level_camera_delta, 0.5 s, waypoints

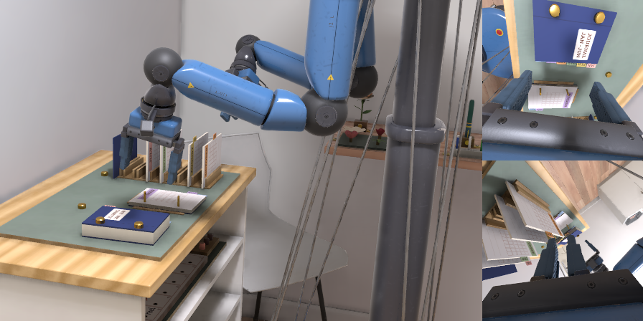R -12 375 1741, -20 65 -73, 77 -35 -53, 18. L -171 420 1378, -14 97 19, -95 -19 25, 94. Base. Camera 1412, 1 27 96, 100 -4 0

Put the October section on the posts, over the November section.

R487514529530473516500 B500500500
